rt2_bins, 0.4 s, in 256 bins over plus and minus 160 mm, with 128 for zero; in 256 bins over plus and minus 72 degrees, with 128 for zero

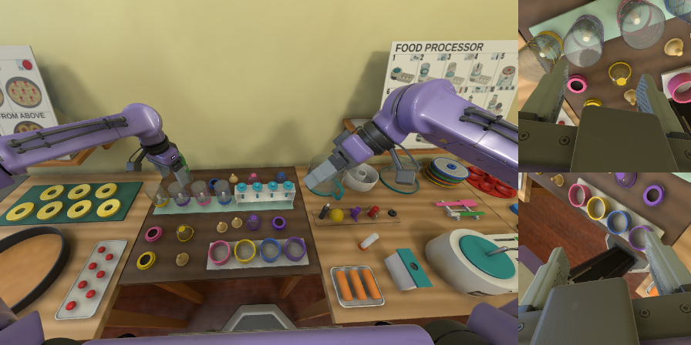R 392 -155 330, 0 57 -82, 57 -68 -47, 85. L 521 268 204, -1 -1 -100, -49 -87 1, 76. Base. Camera 129 -3 641, 68 -2 -74, -4 -100 0

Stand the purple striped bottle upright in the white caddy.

0 140 154 116 164 94 148 24 134 139 107 129 128 122 49 128 128 128
